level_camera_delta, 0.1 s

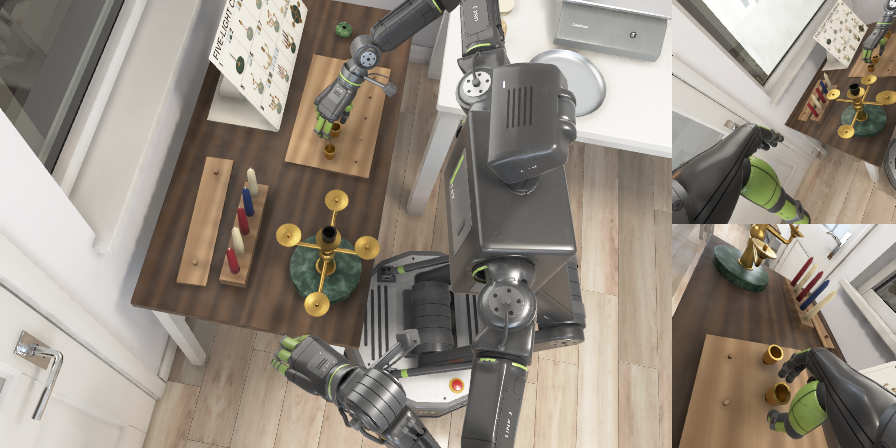R 64 1403 898, -1 100 0, -70 0 -71, 48, tips 15 16 124, 23 78 125, 6 79 125, -10 40 66, -21 39 60. L 23 1048 210, 0 100 0, 76 0 -65, 96, tips 15 12 123, 21 -106 124, 4 -106 125, -13 -107 122, -28 -104 102. Base. Camera 1448, 4 91 41, 100 -5 0

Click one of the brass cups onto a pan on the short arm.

R500500500500500500478t500512500i500489500m500488500r500500500l500500499 L500500500 B500500500
